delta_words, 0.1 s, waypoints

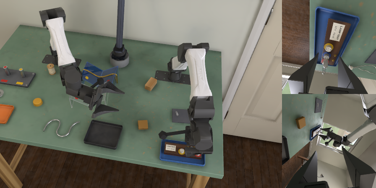R -63 850 696, 94 16 -31, 29 -85 43, 75. L 212 969 559, 19 98 -3, 14 0 99, 60. Camera 1012, 2 76 65, 100 -3 0

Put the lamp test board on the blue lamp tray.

R near 1 cw 1 L left 4 up 34 away 8 tipaway 1 open 15
